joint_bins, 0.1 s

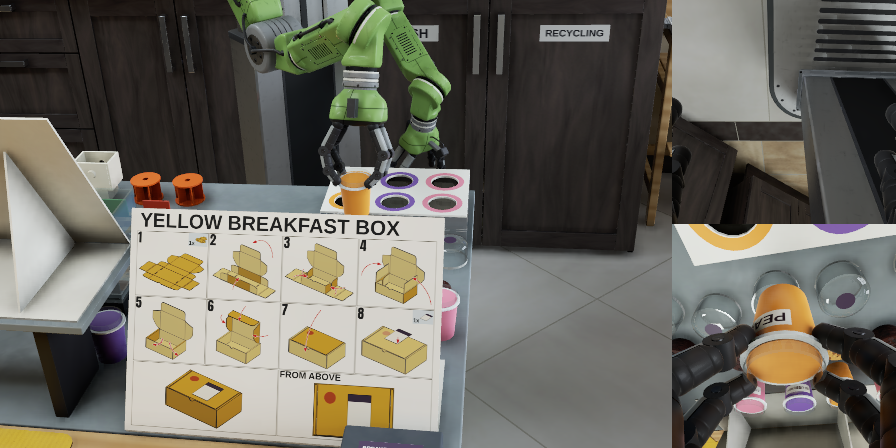R joints -1 -20 51 84 118 128 90, 489 -258 930, 22 -27 -94, 77 64 0, 35, tips 19 -25 146, 18 26 146, -18 28 147, -18 -27 146. L joints -8 -43 9 92 157 86 -108, 77 189 630, -25 0 -97, 0 -100 0, 126, tips 18 74 147, 18 -74 147, -18 -74 147, -18 74 147. Torso joints 761. Base. Camera 1596 -1004 1604, -73 47 -50, 56 83 -5

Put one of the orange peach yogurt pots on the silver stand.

115 119 131 135 120 135 134 41 128 128 128 128 128 128 128 128 128 128 128 128 128 128 128 128 128 128 128 255 128 128 128 128 128 128 128 128 128 128 128 128 128 128 128 128
